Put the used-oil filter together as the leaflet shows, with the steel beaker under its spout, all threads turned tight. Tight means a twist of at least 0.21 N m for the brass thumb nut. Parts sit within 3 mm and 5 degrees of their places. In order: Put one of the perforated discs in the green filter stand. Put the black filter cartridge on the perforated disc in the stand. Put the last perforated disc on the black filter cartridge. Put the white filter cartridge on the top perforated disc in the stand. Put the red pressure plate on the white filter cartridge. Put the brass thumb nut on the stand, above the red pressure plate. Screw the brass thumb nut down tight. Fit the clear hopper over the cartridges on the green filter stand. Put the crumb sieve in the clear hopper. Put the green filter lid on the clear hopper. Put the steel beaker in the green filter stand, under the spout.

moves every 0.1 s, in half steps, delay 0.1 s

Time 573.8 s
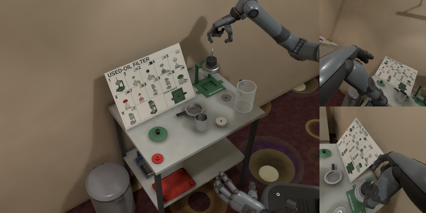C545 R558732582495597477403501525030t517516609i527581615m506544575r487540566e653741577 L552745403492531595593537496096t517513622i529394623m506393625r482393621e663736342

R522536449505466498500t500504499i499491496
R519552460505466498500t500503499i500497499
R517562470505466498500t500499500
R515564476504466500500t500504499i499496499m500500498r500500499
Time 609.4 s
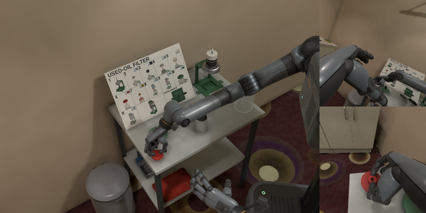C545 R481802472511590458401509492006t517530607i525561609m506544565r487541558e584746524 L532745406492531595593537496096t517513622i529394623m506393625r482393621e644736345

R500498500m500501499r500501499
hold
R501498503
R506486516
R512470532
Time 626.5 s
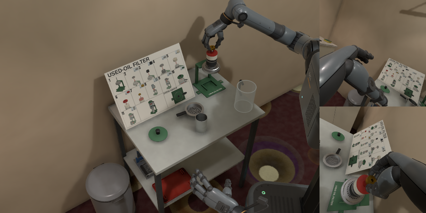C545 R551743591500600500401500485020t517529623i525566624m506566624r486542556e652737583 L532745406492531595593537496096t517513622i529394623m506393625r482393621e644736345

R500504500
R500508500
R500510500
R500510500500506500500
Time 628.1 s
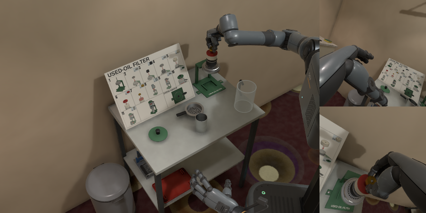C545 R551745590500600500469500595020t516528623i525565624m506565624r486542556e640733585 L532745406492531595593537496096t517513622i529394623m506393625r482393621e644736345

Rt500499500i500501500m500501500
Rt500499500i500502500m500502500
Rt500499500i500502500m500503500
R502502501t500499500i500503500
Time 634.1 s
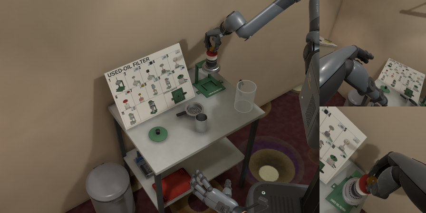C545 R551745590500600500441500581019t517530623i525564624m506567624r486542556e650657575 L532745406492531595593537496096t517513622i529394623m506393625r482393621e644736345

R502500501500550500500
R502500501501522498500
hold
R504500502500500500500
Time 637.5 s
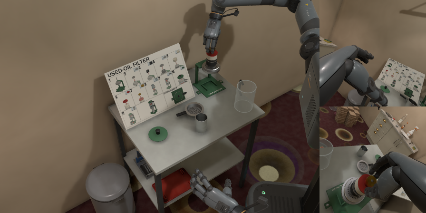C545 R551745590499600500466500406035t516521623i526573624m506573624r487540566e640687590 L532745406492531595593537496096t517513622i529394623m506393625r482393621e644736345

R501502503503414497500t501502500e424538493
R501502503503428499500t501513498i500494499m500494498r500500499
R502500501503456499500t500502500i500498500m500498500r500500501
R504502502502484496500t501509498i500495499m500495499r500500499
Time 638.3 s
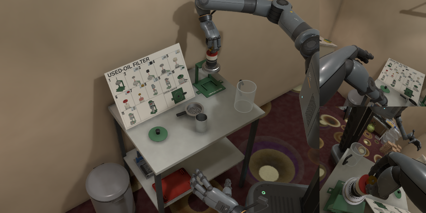C545 R551745591500600499537499407020t517529622i525565623m506567623r487540564e622697589 L532745406492531595593537496096t517513622i529394623m506393625r482393621e643736345

R501500498500534500500
R501500498500572500500t504534485i499484495m500482493r500500497
R501498498502592501500r500500497
R500498500500596500500
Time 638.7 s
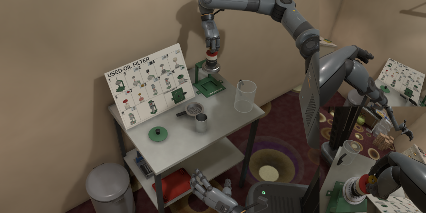C545 R551745591500600500511500401019t517530622i525565623m506566623r487540561e628694590 L532745406492531595593537496096t517513622i529394623m506393625r482393621e643736345

R499498502499596502500i499484494r500501498
R497498501501596503500
R497498503501596503500
R498498504501596503500r500501499
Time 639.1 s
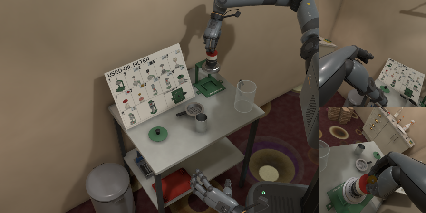C545 R551745590501600500442501419019t517530622i525565624m506566624r487541558e646682589 L532745406492531595593537496096t517513622i529394623m506393625r482393621e643736345

R498498506501590503500e549442467
R498498506501580503500
R497498507501572503500
R497498507501564503500
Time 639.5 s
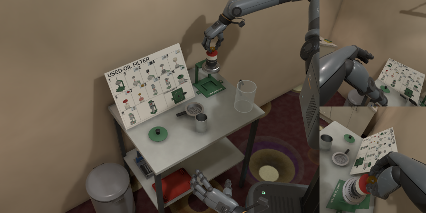C545 R551745590501600500404501474019t517530622i525565624m506566624r487542557e656669582 L532745405492531595593537496096t517513622i529394623m506393625r482393621e644736345

R498498506502558501500
R498498504500556500500
R498498504500558500500e495480487
R498498504502562501500e503510508
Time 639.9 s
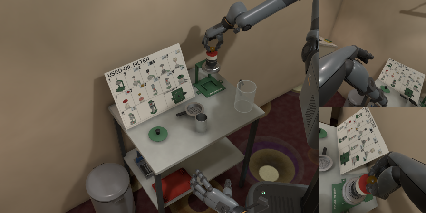C545 R551745590501600499402501520019t517530622i525565624m506566624r487542557e656659575 L532745405492531595593537496096t517513622i529394623m506393625r482393621e644736345

R500498504501564503500
R500500504501576503500
R500500504500588500500
R502500505500586500500
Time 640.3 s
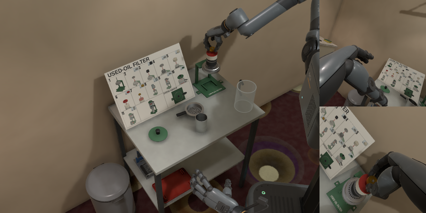C545 R551745590500600500424500565019t517530622i525565623m506566624r487542557e655663578 L532745406492531595593537496096t517513622i529394623m506393625r482393621e644736345

R504500506500574500500t503529489i499486496m500484494r500501499
R505498504500546500500t501513497i500494499m500493498r500501500
R505498504500518500500t500500499i500501500m500501500r500499500
Rt500499500r500499501
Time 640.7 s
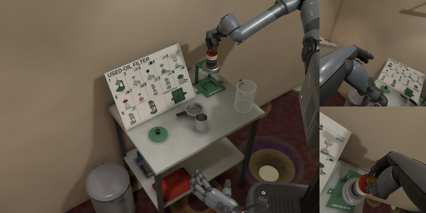C545 R550745590500600499467500594019t517529623i525565624m506566624r486543556e648682588 L532745406492531595593537496096t517513622i529394623m506393625r482393621e644736345

R506500502i500502500m500502500
Rt499499500i500502500m500502500
R502500501501496498500m500502500
R500500500501468498500t499494500i501506500m500505500r500499503
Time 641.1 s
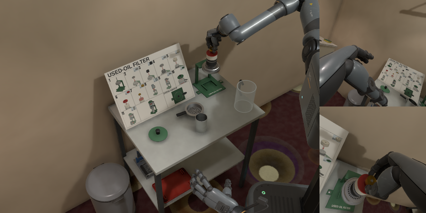C545 R551745590500600500469500595025t518526623i525567624m506568624r487542557e648683589 L532745406492531595593537496096t517513622i529394623m506393625r482393621e643736345

R500502500501434498500t499493500i501506500m500504500r500499505e537386451
R503500499501414498500t499494500i500504500r500498506
R503496499500406500500t500498500r500499506e537426451
R502498501499412502500 L500500500
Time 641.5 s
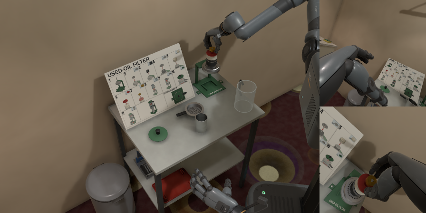C545 R551745591501600500434500575036t517520623i526573624m506573624r487541562e653666581 L532745406492531595593537496096t517513622i529394623m506393625r482393621e643736345

R498498504499428502500i500500501r500500503
R500498504500438500500
R501498503500442500500
R501498503500444500500t500501501
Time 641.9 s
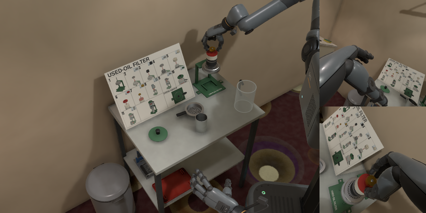C545 R551745591501600500403501526037t517520623i526573625m506573624r487540566e657661576 L532745406492531595593537496096t517513622i529394623m506393625r482393621e643736345

R501500503500442500500
R501502503501440498500
R502502501501430498500
R501500498501420498500
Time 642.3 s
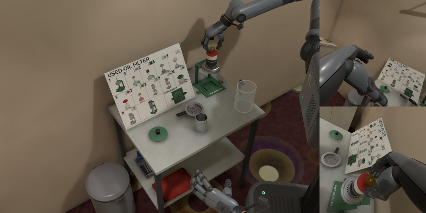C545 R551745591500600500402500482036t517521624i526573625m506573624r487540567e657668581 L532745406492531595593537496096t517513622i529394623m506393625r482393621e644736345

R499500497500412500500
R500500500501408498500
R501502503501404498500
R502502501501404498500
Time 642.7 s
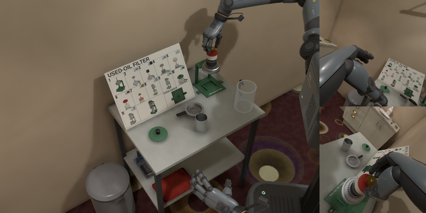C545 R551745590500600500433500426036t517521624i526573625m506573624r487540567e648679588 L532745406492531595593537496096t517513622i529394623m506393625r482393621e644736345

R502502501501404498500
R502502501502404496500t500502500i500498500
R502502501503412497500t500503499e422536494
R502502501503426499500t501510498i500494499m500496499r500500499
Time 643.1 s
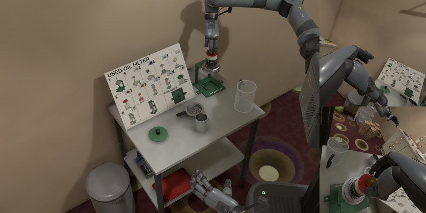C545 R551745590499600499500499400035t517521624i526573625m506573624r487540567e631692590 L532745406492531595593537496096t517513622i529394623m506393625r482393621e644736345

R502500501503452499500t500501500i500498500m500497501r500501500
Rt500505499i500496499m500498500
R502500501501496498500t499498501i500501500m500500501r500500501
Rt499498500i500499500m500499500
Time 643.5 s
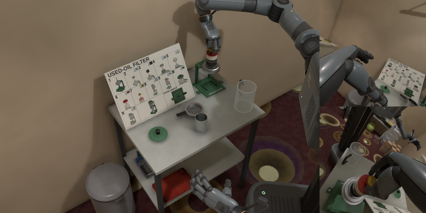C545 R551745590500600500537500407028t517525623i526569625m506570625r487541566e623695589 L532745406492531595593537496096t517513622i529394623m506393625r482393621e644736345

Ri500496500m500495500
Rt500499500
Ri500495500m500495500
Rt500502500i500501500m500499500
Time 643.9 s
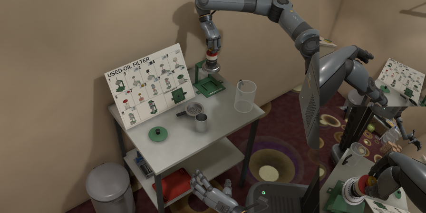C545 R551745590500600500537500407026t517523623i525565624m506567624r487540567e622695588 L532745406492531595593537496096t517513622i529394623m506393625r482393621e644736345

Rt501513497i500496499m500496498r500500498
Rt503526492i499489496m500489495r500500497
Rt504537485i499482494m500483492
R500500500500502500500i499483493m500483492r500500497
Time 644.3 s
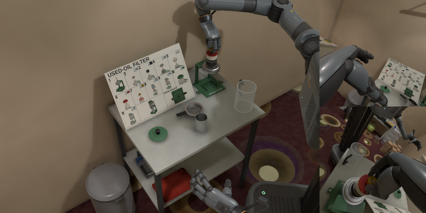C545 R551745591500600500537500407020t517528623i525564624m506565624r487540565e622695589 L532745406492531595593537496096t517513622i529394623m506393625r482393621e644736345

R500500500500530500500t504535485i498481493m500481491r500500497
R500500500502568501500r500500497
R500498500501590503500m500481492r500500497
R499498502499596502500t505533486i499483494r500500497
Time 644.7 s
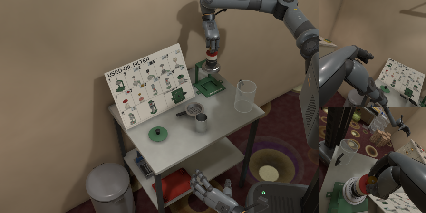C545 R551745590500600501504501400019t516529623i525563624m506565624r487540561e628693590 L532745406492531595593537496096t517513622i529394623m506393625r482393621e644736345

R498498504499596502500t505531487i499484494m500482492
R497498503499596502500t504529489i499485495m500483493r500501497
R498498506499598502500t504527490i499485495m500484493
R498498506499598502500t503526491i499486496m500485494
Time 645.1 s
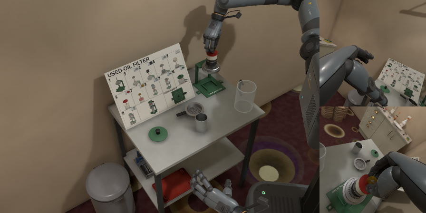C545 R551745590501600500436501423019t517529623i525564624m506565624r487541558e645682589 L532745405492531595593537496096t517513622i529394623m506393625r482393621e644736345

R499498506501592503500t503524491r500501499
R499498506501582503500t502524492i499487496m500486495
R499498506501574503500t502522492r500502499
R499498506501568503500t501521493m500487495
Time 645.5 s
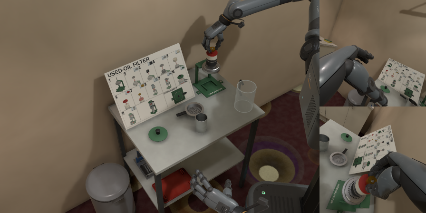C545 R551746590501600500402501479019t517529623i525564625m506565625r487542557e656670582 L532745405492531595593537496096t517513622i529394623m506393625r482393621e644736345

R499498506499562502500i499488496
R500498504499560502500t501520494e493462475
R501500503500562500500e500486491 L500498504
R503500503500566500500t501521493
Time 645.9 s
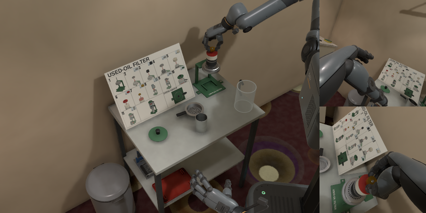C545 R551745590501600500403501526020t517528623i525564625m506565625r486543556e657660576 L532745405492531595593537496096t517513622i529394623m506393625r482393621e644736345

R503500503502570501500 L502498501
R503500503502580501500
R503500503499590502500t502523492i499487495m500486494
R505500504499584502500
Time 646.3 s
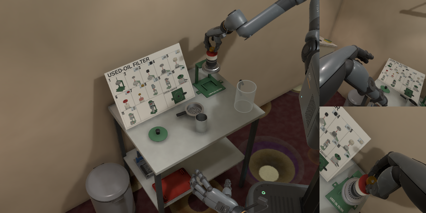C545 R550745590500600500433500574019t517528623i525564624m506565625r486543556e654664579 L532745406492531595593537496096t517513622i529394623m506393625r482393621e644736345

R505500504500570500500
R506500502501542498500t502525492
Rt502526490i499486495m500485493
Rt502527490
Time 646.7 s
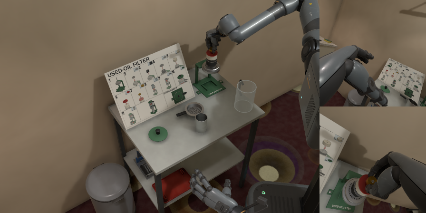C545 R550746590500600499468500595019t517528623i525563624m506565624r486543556e648683589 L532745406492531595593537496096t517513622i529394623m506393625r482393621e644736345

hold
Rt502520494i499490497m500489496
Rt500507498i500497499m500496499
Rt500499500i500501500m500501500
Rt500499500i500501500m500501500
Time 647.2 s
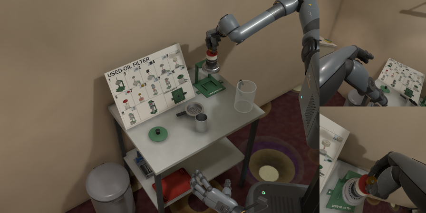C545 R550745590500600500468500595020t517528623i525564624m506565625r486543556e647684589 L532745406492531595593537496096t517513622i529394623m506393625r482393621e644736345

Rt500498500i500501500m500502500
Rt499498500i500502500m500502500
R504500502t499497500i500502500m500503500
hold
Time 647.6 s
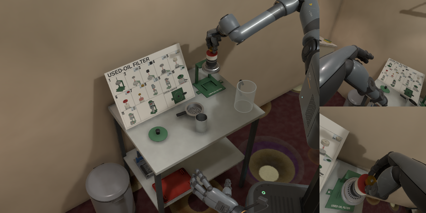C545 R551745591500600500469500595026t517525623i525567625m506568625r486543556e648684589 L532745406492531595593537496096t517513622i529394623m506393625r482393621e643736345

R500500500500494500500t500498500i500502500m500502500
R500500500500462500500t500497500i500504500m500504500r500498504e525426472
R499500497500426500500i500504500r500499505 L501500498
R502496496500408500500i500503500r500499505
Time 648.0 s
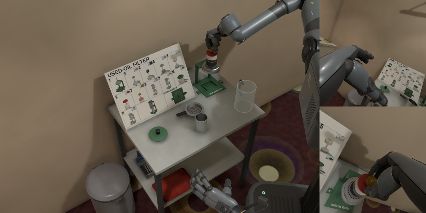C545 R551746591501600500457500590031t517522623i526569625m506571625r486543557e650677586 L532745406492531595593537496096t517513622i529394623m506393625r482393621e643736345

R503498499500406500500i500502500r500499506 L500500500
R501496503500418500500 L499500502
R498498504499432502500r500499504
R498498504499440502500
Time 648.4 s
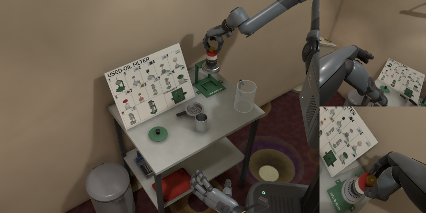C545 R551746590501600500411501545036t517521623i526573625m506573625r487541564e656660576 L532745406492531595593537496096t517513622i529394623m506393625r482393621e643736345

R500498504502444501500r500500502
R501498503502444501500
R502500501501442498500r500500501
R502502501501436498500
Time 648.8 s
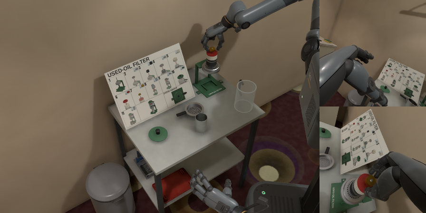C545 R551745591500600500400500502036t517521623i526573625m506573625r487541567e658663578 L532745406492531595593537496096t517513622i529394623m506393625r482393621e644736345

R500502500501426498500
R498502499501418498500
R498500499501412498500
R500500500501406498500
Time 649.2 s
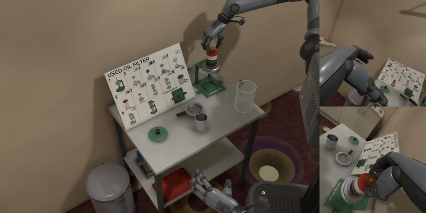C545 R551745591500600501414500449036t517520623i526573625m506573625r487541567e654674585 L532745406492531595593537496096t517513622i529394623m506393625r482393621e644736345

R502502501501404498500
R502504501501404498500
R502502501501404498500
R502502501502406496500t500502500i500497500m500497500
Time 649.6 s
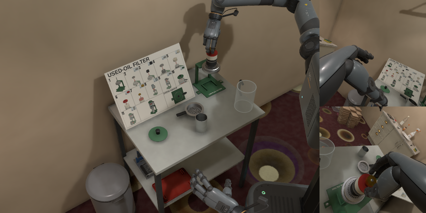C545 R551745591499600500469500405036t517520623i526573625m506573625r487541567e639687590 L532745406492531595593537496096t517513622i529394623m506393625r482393621e644736345

R502502501502416496500t500504500i500498500m500497499r500500499
R502502501503432497500t501515497i499493499m500492498r500500497e443518491
R502500501503460499500t500501500i500499500m500498500r500499500
Rt501510498i500494499m500494499r500500499
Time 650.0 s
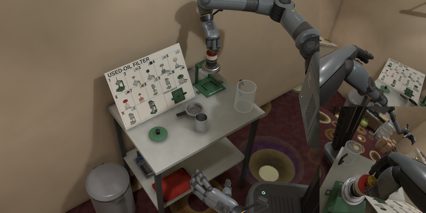C545 R551745590500600499531499405028t517525623i526570624m506570624r487541566e624695589 L532745406492531595593537496096t517513622i529394623m506393625r482393621e644736345

Rt499496501i500502501m500503501r500500502
Ri500499501m500499501r500500501
Ri500497501m500501501
Rt500501500i500497500
